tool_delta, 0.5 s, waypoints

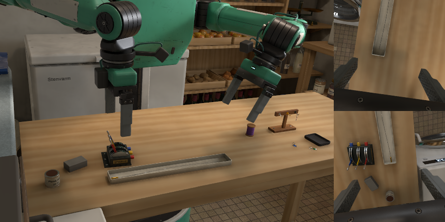R -86 316 678, 0 100 1, 40 1 -92, 110. L 211 333 826, -40 90 -16, -36 0 93, 110. Camera 473, 3 39 92, 100 -7 0

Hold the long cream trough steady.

done
